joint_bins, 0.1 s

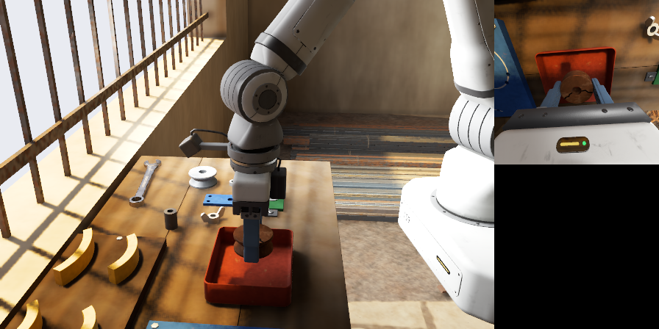R joints -19 21 117 0 42 30, 490 151 59, 1 0 -100, -18 -98 0, 58. Torso joints 341. Camera 551 766 456, -8 -91 -41, -100 9 -1

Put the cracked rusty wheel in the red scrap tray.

128 131 129 128 124 128 111 128
